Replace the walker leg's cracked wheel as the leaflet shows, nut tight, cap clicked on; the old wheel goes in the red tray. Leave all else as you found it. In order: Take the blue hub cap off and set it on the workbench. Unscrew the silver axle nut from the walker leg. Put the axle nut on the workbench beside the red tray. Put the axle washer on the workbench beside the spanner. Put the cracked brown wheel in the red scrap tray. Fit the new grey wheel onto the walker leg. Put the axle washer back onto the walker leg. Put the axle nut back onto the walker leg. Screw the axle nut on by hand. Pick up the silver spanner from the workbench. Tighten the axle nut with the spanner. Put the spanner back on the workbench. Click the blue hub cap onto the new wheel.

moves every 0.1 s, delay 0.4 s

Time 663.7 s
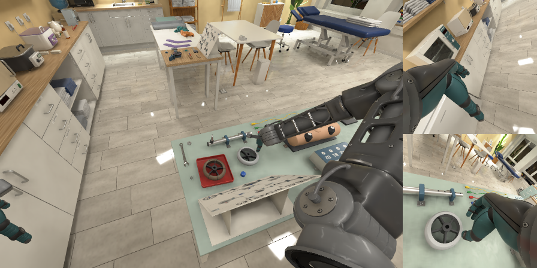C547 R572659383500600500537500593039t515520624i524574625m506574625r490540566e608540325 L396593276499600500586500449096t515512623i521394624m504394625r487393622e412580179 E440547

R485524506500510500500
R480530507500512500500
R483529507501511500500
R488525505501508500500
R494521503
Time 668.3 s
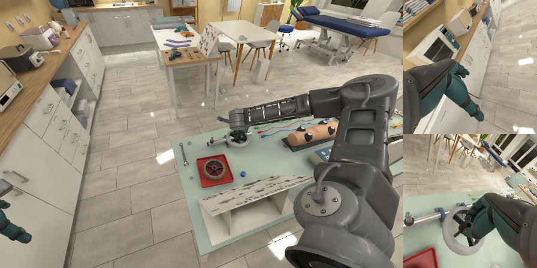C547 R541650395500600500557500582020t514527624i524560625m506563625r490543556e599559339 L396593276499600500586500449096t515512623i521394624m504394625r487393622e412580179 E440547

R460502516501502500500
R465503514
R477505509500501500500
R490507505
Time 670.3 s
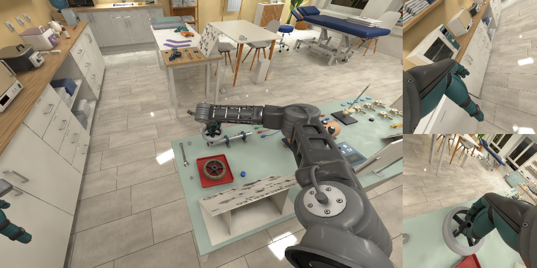C547 R512654407500600500561500579020t514527624i524560625m506563625r490543556e578586348 L396593276499600500586500449096t515512623i521394624m504394625r487393622e412580179 E440547

R500505499
R500505500
R500506500
R500505500
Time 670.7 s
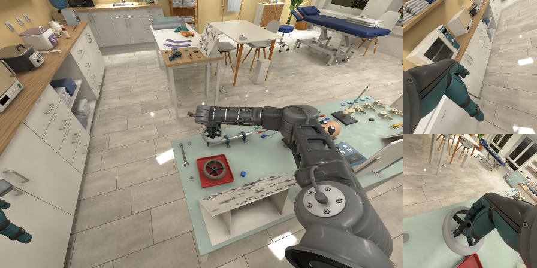C547 R513657407500600500561500579020t516527624i524561626m506563625r490543556e577587348 L396593276499600500586500449096t515512623i521394624m504394625r487393622e412580179 E440547

R500505500
R500505501t501520494
R500505501
R500505500
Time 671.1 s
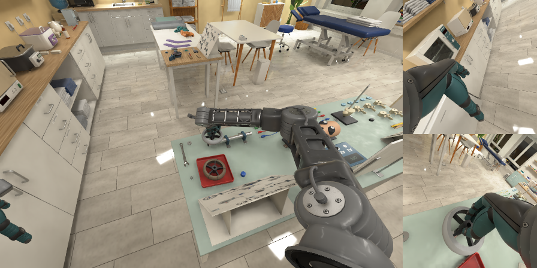C547 R512659407500600500561500579020t516527624i524561626m506563625r490543556e577588348 L396593276499600500586500449096t515512623i521394624m504394625r487393622e412580179 E440547

R500506500
R500506500
R500505500
R500505500e498498501
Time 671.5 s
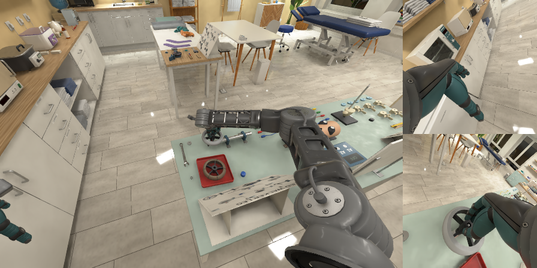C547 R512662407500600500561500579020t515527624i524561626m506563625r490543556e576588348 L396593276499600500586500449096t515512623i521394624m504394625r487393622e412580179 E440547

R500505500
R500505501
R500506500
R500505500
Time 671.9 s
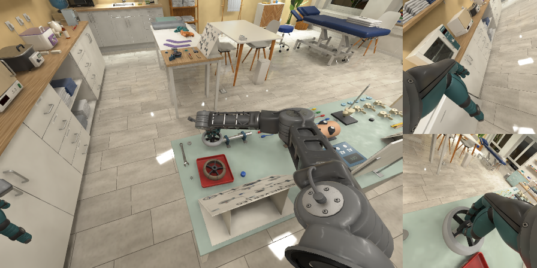C547 R512665407500600500561500580020t515527624i524561626m506563625r490543556e576589348 L396593276499600500586500449096t515512623i521394624m504394625r487393622e412580179 E440547

R500499500
hold
hold
hold
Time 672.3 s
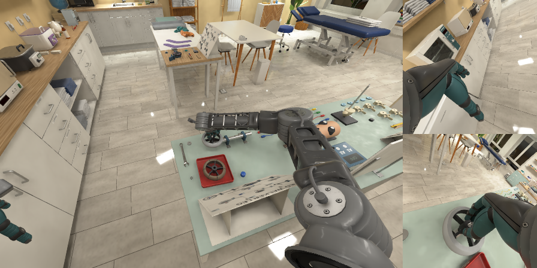C547 R512666407500600501561500579020t515526624i524560625m506563625r490543556e575589348 L396593276499600500586500449096t515512623i521394624m504394625r487393622e412580179 E440547

hold
hold
R500500500t501511497i499496498m500495498
Rt499500500i500499500m500499500
Rt500498500i500502500m500502500
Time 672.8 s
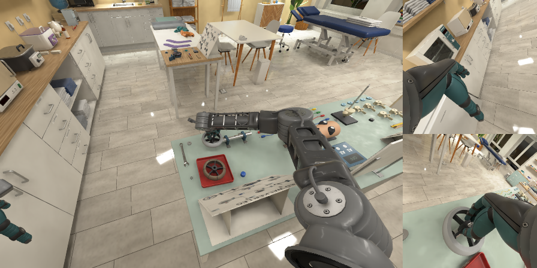C547 R512666407500600500561500579020t515526624i524560625m506563625r490543556e575589348 L396593276499600500586500449096t515512623i521394624m504394625r487393622e412580179 E440547

Rt500496500i500504500m500504500
Rt501491500i500514500m500511500r500499502
Ri500514500m500510500r500498506
Rt500497500i500509500r500498508
Rt500501500
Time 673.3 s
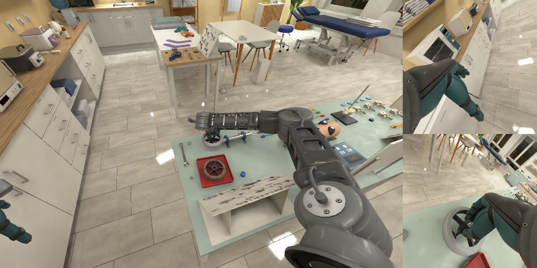C547 R512666407500600500561500579024t514524625i524562625m506565625r490543556e575589348 L396593276499600500586500449096t515512623i521394624m504394625r487393622e412580179 E440547

Rr500499504
hold
R500499500r500500502
R500497500
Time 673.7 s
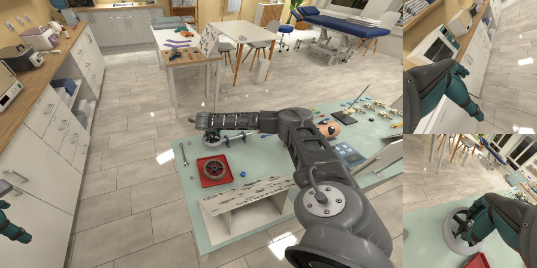C547 R512666407500600500561500579043t515517625i524575625m506575625r490541563e575589348 L396593276499600500586500449096t515512623i521394624m504394625r487393622e412580179 E440547

R500492500
R500486500
R500481500
R500479500
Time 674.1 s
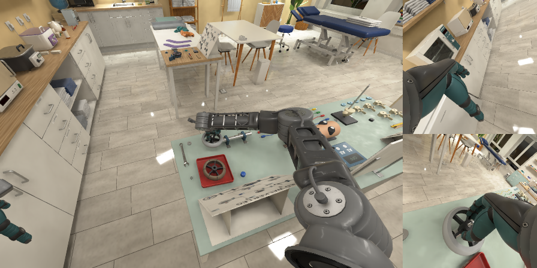C547 R512665407500600500561500579042t515518625i524575625m506575625r490540566e575589348 L396593276499600500586500449096t515512623i521394624m504394625r487393622e412580179 E440547

R500482500
hold
R500498500
hold
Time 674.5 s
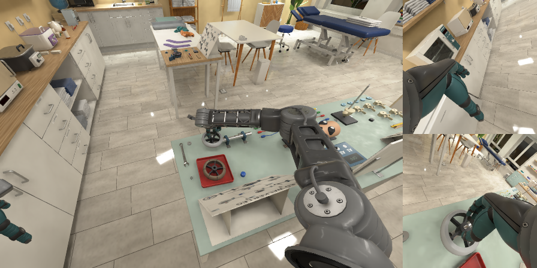C547 R512658407500600501561500579042t515518625i524575625m506575625r490540566e577586348 L396593276499600500586500449096t515512623i521394624m504394625r487393622e412580179 E440547

hold
Rt500499500i500501500m500499500
Rt500493501i498509502m499491497
Rt500482501i495520501m499476479
Rt500475499i493525498m500470459
Rt500478497i494519496m501480460
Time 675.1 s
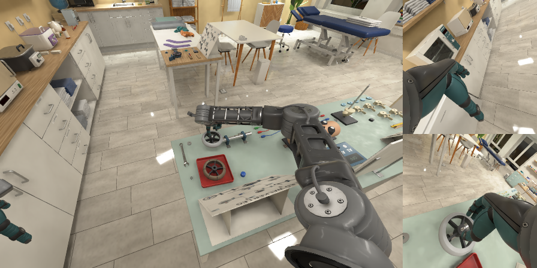C547 R512656407500600500561500579042t515518625i524575625m506575625r490540566e577586348 L396593276499600500586500449096t515512623i521394624m504394625r487393622e412580179 E440547

Ri496510497m501494477
Rm501498491
Rm500500495
Rt500499500m500501496
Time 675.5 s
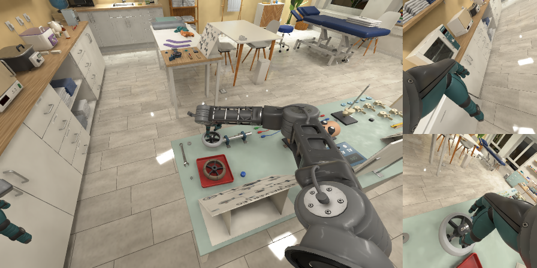C547 R512656407500600500561500579060t515497625i518599626m505545593r490540566e577586348 L396593276499600500586500449096t515512623i521394624m504394625r487393622e412580179 E440547

hold
hold
hold
hold
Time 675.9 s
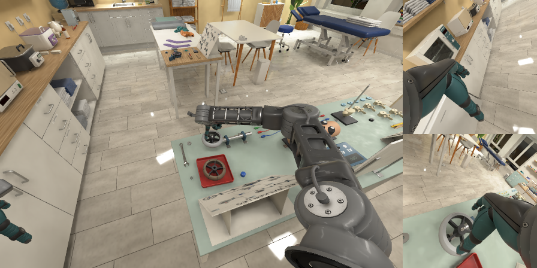C547 R512656407500600500561500579070t515488623i515606623m506543576r490540566e577586348 L396593276499600500586500449096t515512623i521394624m504394625r487393622e412580179 E440547

hold
R478500503499489500500t500504501i500496501
R457500507499478500500t501516501i500482498
R447503508499474500500t501516499i500482496
R453510507500475501500t500512496i500485489
R465525505501481501500t500510490i501488486
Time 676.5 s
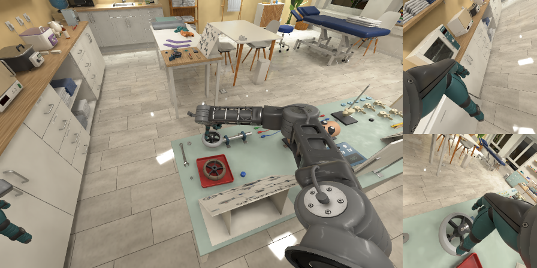C547 R510656408500600500556500583070t515489623i515605624m506544575r490540566e576587349 L396593276499600500586500449096t515512623i521394624m504394625r487393622e412580179 E440547

R475539504501488501500t500511484i500496492
R481549502500491500500t500505491i501497494e479519496
R484548502500492500500t500504493i500497498
R491531502t500503497
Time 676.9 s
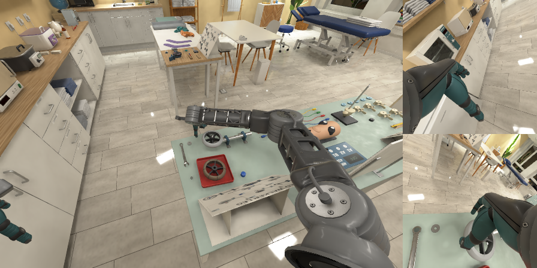C547 R490660411500600499525500597039t516508620i516580613m506544575r490540566e566594349 L396593276499600500586500449096t515512623i521394624m504394625r487393622e413580179 E440547

Ri500497499
R501501501i500498499
Rt500506499i501493498m500500497r500500498
Rt500502499i500500501m500499500r500499500
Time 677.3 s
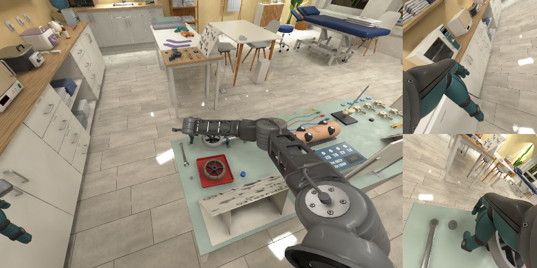C547 R484678411501600499515501599029t516516608i516576608m506544575r490540566e558601347 L396593276499600500586500449096t515512623i521394624m504394625r487393622e412580179 E440547

Ri500502501m500500501r500500501
Rm500500501r500500501
hold
R499502500
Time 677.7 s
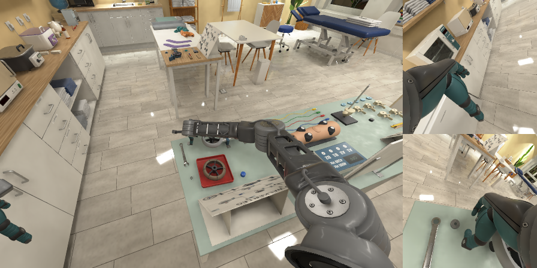C547 R484678411500600500515500599022t516520606i517571607m506544573r490540565e558601347 L396593276499600500586500449096t515512623i521394624m504394625r487393622e412580179 E440547

R492511502
R485521503500499500500
R485522502
R492517501
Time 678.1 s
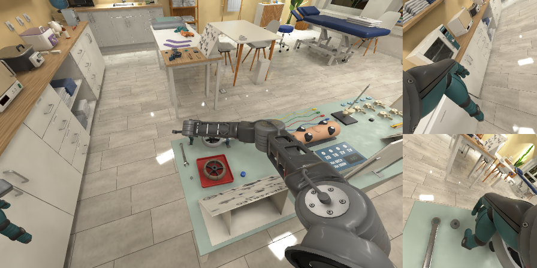C547 R484679411500600500515500599025t516519606i517575608m506544574r490540566e557601347 L396593276499600500586500449096t515512623i521394624m504394625r487393622e412580179 E440547

R498514501
R500513500
R500508500
hold
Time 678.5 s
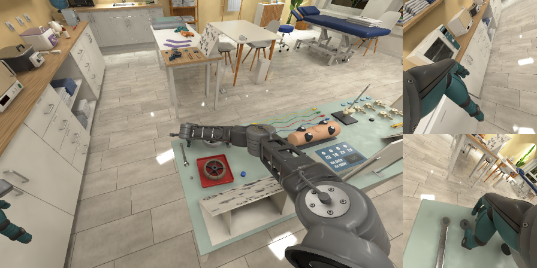C547 R479687412500600499514501599025t516519606i517575608m506544574r490540566e550606345 L396593276499600500586500449096t515512623i521394624m504394625r487393622e413580179 E440547

hold
hold
hold
R500501500
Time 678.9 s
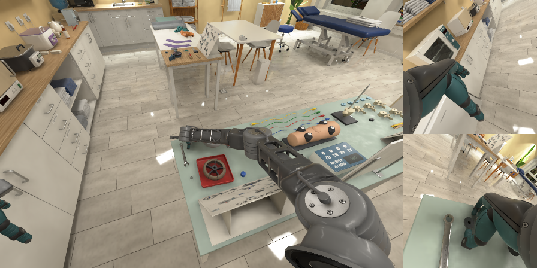C547 R479690413500600500514500599025t516519606i517575608m506544574r490540566e548608344 L396593276499600500586500449096t515512623i521394624m504394625r487393622e412580179 E440547

Rt501504501i500495500
hold
Rt501503500i501495500
Ri500495500
Rt500501500i501495500
Rt500503500i500495500
Rt500504500i500495500
Rt501504500i501495500
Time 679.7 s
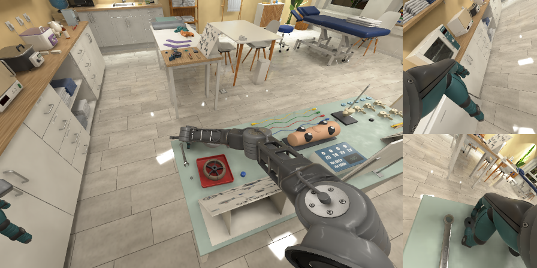C547 R479690413500600500514500599018t517523607i517569608m506544574r490540566e548608344 L396593276499600500586500449096t515512623i521394624m504394625r487393622e412580179 E440547

Rt501504500i501495500
Rt500500499i500498499
R500501499t500503498i500496497m500500498r500500497
R500502499m500500497
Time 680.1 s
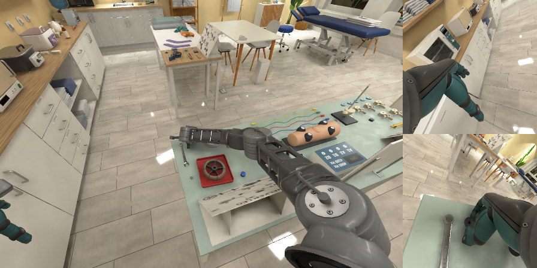C547 R479690413500600500514500599012t517526607i518563608m506543574r490540566e548608344 L396593276499600500586500449096t515512623i521394624m504394625r487393622e412580179 E440547

Rt500504499i501495498m500500497r500500497
Rm500500497r500500497
hold
Rm500500497r500500497
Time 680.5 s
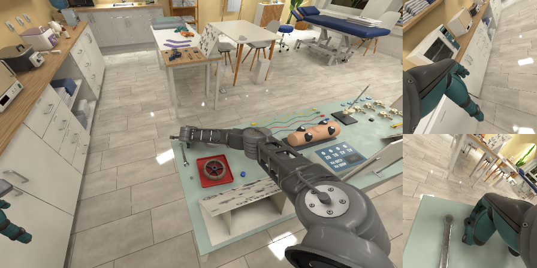C547 R479690413500600500514500599012t517527606i518563608m506544573r490540564e548608344 L396593276499600500586500449096t515512623i521394624m504394625r487393622e412580179 E440547

hold
Rm500500497r500501498
hold
Rm500501498r500501499
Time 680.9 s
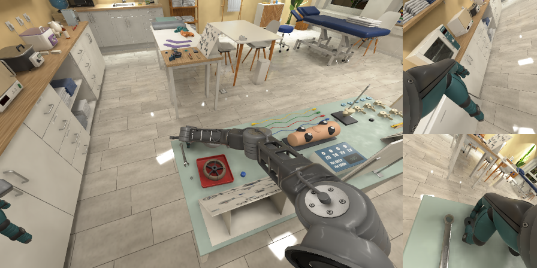C547 R479690413500600500514500599011t517528607i518564608m506544569r490540561e548608344 L396593276499600500586500449096t515512623i521394624m504394625r487393622e412580179 E440547

hold
R500500500m500501499r500501499
R500497500
R500494500
R500489500
R500484500
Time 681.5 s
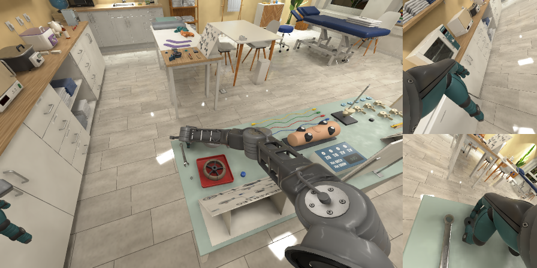C547 R479690412500600500514500599011t517528607i518564609m506545565r490541558e548608344 L396593276499600500586500449096t515512623i521394624m504394625r487393622e412580179 E440547

R500479500
R501474501
R506468499
R512463499
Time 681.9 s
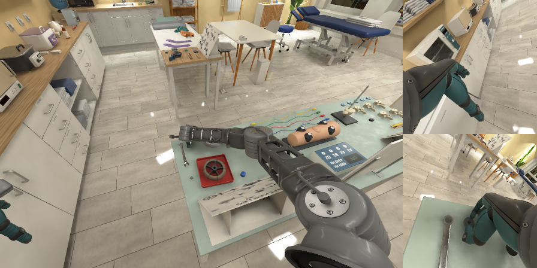C547 R479687412500600500514500599012t518528607i518564609m506545565r490542558e550606345 L396593276499600500586500449096t515512623i521394624m504394625r487393622e412580179 E440547

R517460498500500500500
R521460496
R528468495
R535478494500500500500
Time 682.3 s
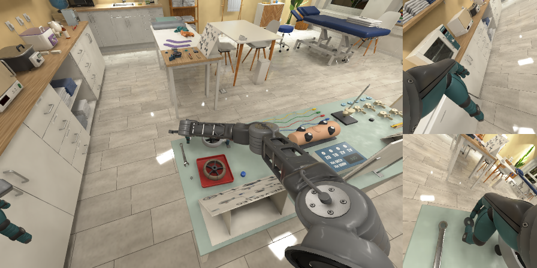C547 R480675412500600500514500599012t518528607i518564609m506545565r490542558e557601348 L396593276499600500586500449096t515512623i521394624m504394625r487393622e412580179 E440547

R541490493
R545497492
R545503492499501500500
R540505493
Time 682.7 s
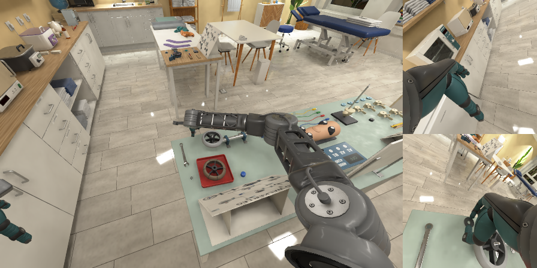C547 R490660410500600500514500599012t518528607i518564609m506545565r490542558e571591349 L396593276499600500586500449096t515512623i521394624m504394625r487393622e412580179 E440547

R526508496
R512510498
hold
R500503499
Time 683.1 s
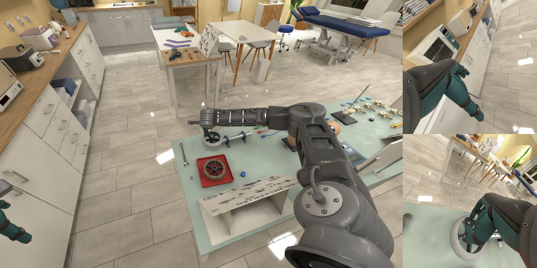C547 R509659407500600501515500599012t518528607i518564609m506545565r490542558e585580347 L396593276500600500586500449096t515512623i521394624m504394625r487393622e412580179 E440547

R500500500
hold
hold
R500501501
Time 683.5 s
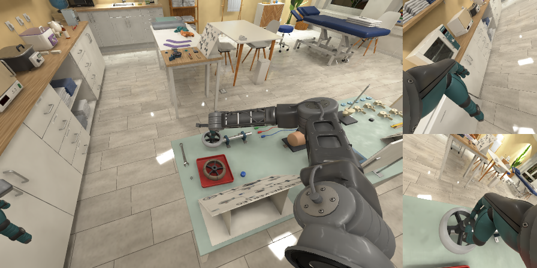C547 R514662406500600500515500599012t518528607i518564609m506545565r490542558e587578346 L396593276499600500586500449096t515512623i521394624m504394625r487393622e412580179 E440547

hold
R499503501
R499505500
R500506500
R501506500
R500498500
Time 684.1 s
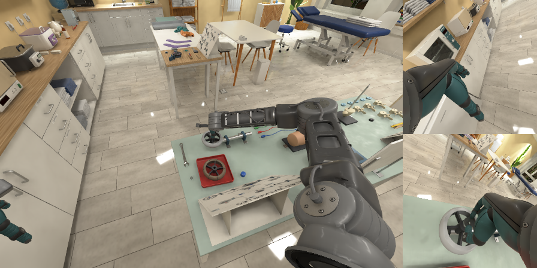C547 R513663407500600500515500599012t518528607i518564609m506545565r490542558e587579346 L396593276499600500586500449096t515512623i521394624m504394625r487393622e412580179 E440547

hold
hold
hold
hold
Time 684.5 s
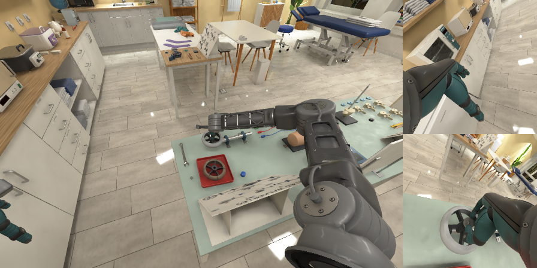C547 R513665406500600500515500599012t517528607i518564609m506545565r490542558e586580346 L396593276499600500586500449096t515512623i521394624m504394625r487393622e412580179 E440547

hold
R500498501
R500497500t498503498i501494497
R500498501
R500500501
R501501501
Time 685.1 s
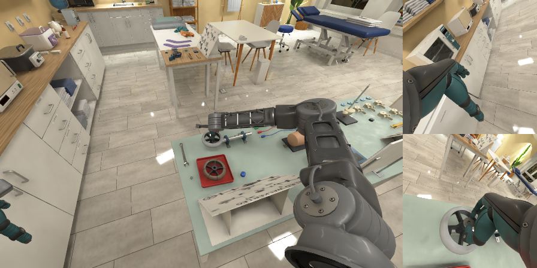C547 R513664407500600500515500599012t518528607i518564609m506545565r490542558e586579346 L396593276499600500586500449096t515512623i521394624m504394625r487393622e412580179 E440547

R502501500
R502501498
R501501497
R499501497
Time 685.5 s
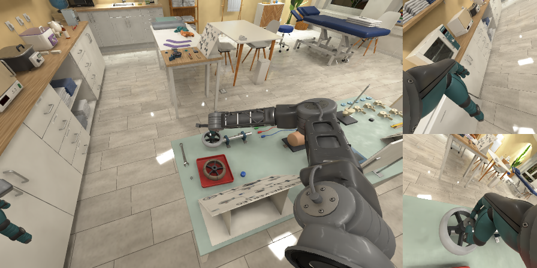C547 R513663407500600500515500599011t516528607i518564609m506545565r490542558e586579346 L396593276499600500586500449096t515512623i521394624m504394625r487393622e412580179 E440547

R498501499
R497501500
R497501501
R498500502
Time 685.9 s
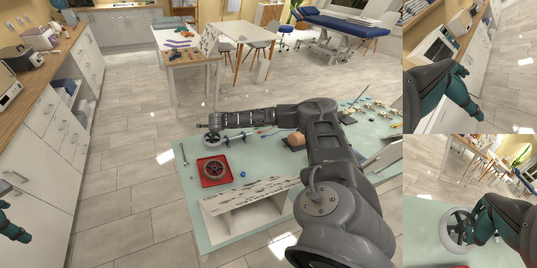C547 R514663406500600500515500599011t516528607i518564608m506545565r490542558e587579346 L396593276499600500586500449096t515512623i521394624m504394625r487393622e412580179 E440547

R500500502
R501500502
R502501502
R503501501
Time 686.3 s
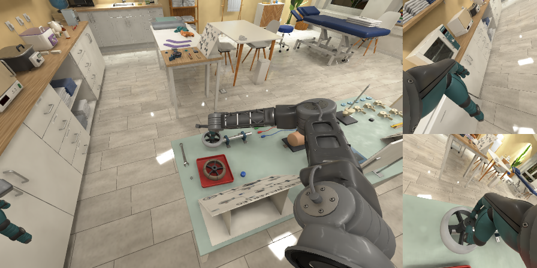C547 R513663406500600500515500599011t516528607i518564608m506545565r490542558e586580346 L396593276499600500586500449096t515512623i521394624m504394625r487393622e412580179 E440547

R503501500
R503501499
R502501498
R500501498
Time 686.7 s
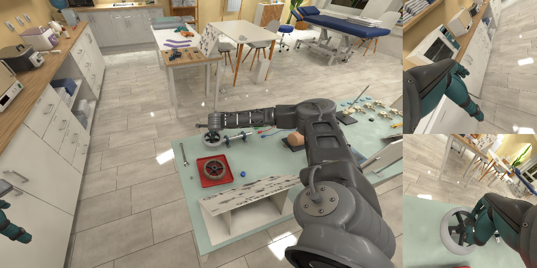C547 R513663407499600500515500599012t516528607i518564608m506545565r490542558e586579346 L396593276499600500586500449096t515512623i521394624m504394625r487393622e412580179 E440547

R498501498
R497501500
Rt501503498i501494498
R499500501
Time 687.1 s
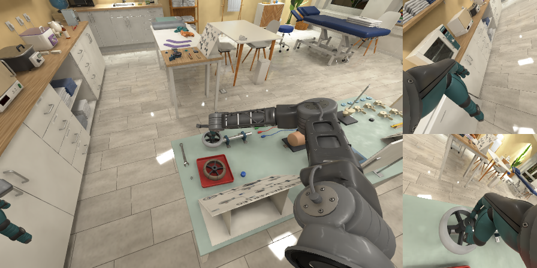C547 R514663406500600500515500599011t516528607i518564608m506545565r490542558e587579346 L396593276499600500586500449096t515512623i521394624m504394625r487393622e412580179 E440547

R500500501
hold
hold
hold
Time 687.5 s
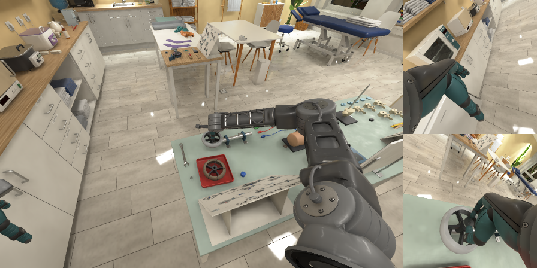C547 R513664406500600500515500599011t516528607i518564609m506545565r490542558e586579346 L396593276499600500586500449096t515512623i521394624m504394625r487393622e412580179 E440547

hold
R499501500
R499502500
R499504500
R499506500
R499507500
R499506500
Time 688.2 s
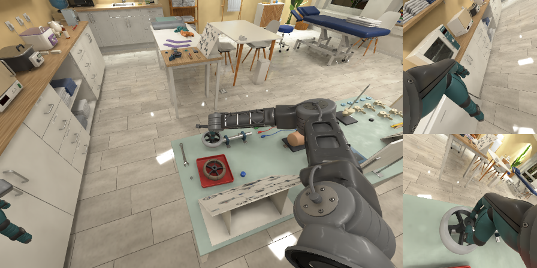C547 R513664407500600500515500599011t517528607i518564609m506545565r490542558e586580346 L396593276499600500586500449096t515512623i521394624m504394625r487393622e412580179 E440547

R499506500
R499506500
R499506500
R499500500
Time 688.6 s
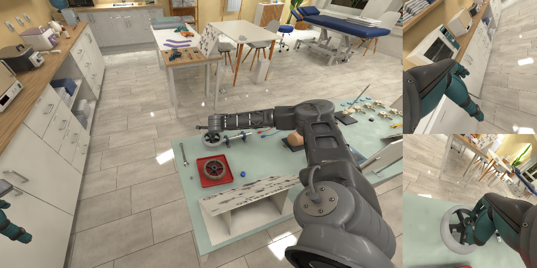C547 R513666407500600500515500599011t517528607i518564609m506545565r490542558e586581346 L396593276499600500586500449096t515512623i521394624m504394625r487393622e412580179 E440547

R500499500
hold
hold
hold
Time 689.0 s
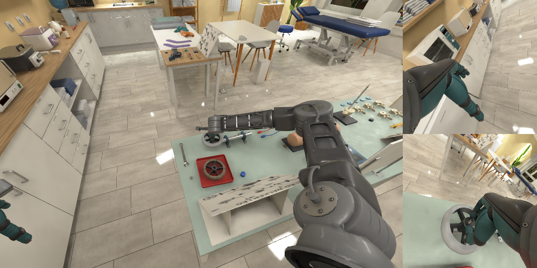C547 R513668407499600500515500599012t516528607i518564608m506545565r490542558e585581346 L396593276499600500586500449096t515512623i521394624m504394625r487393622e412580179 E440547

hold
Rt500502499i500497499
Rt499500500i500499500
Rt500498500i500502500
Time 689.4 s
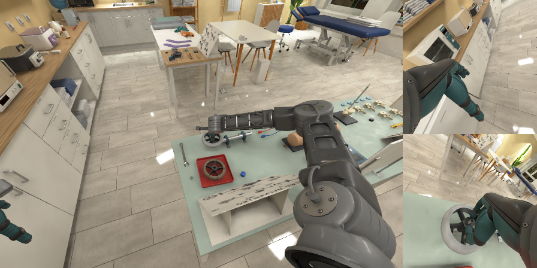C547 R513667407500600500515500599011t517528607i518564609m506545565r490542558e585581346 L396593276499600500586500449096t515512623i521394624m504394625r487393622e412580179 E440547

Rt500495501i500505500
Rt500491500i499512499m500499502r500499502
Rt499492500i499511499m500499505r500499505
Rt499495499i499507499m500500506r500499506
Rt500498499m500500506r500499505
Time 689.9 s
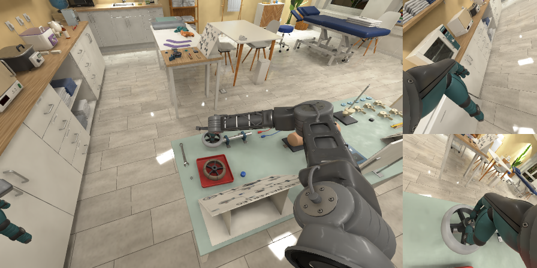C547 R513667407500600500515500599013t516526607i518565609m506545565r490542558e585581346 L396593276499600500586500449096t515512623i521394624m504394625r487393622e412580179 E440547

Rr500499503
Rm500499503
R500499500r500500501
R500497500m500500501
